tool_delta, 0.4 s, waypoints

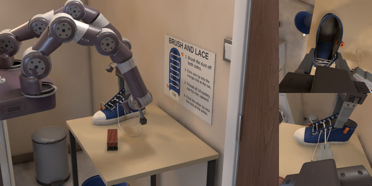R -60 668 1650, -30 46 84, 81 -35 48, 1. L -75 651 1783, 0 100 0, 51 0 -86, 57. Base. Camera 782, 0 35 94, 100 1 0

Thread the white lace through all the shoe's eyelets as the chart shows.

R500500500500500500499 L500500500500500500490 B500500500
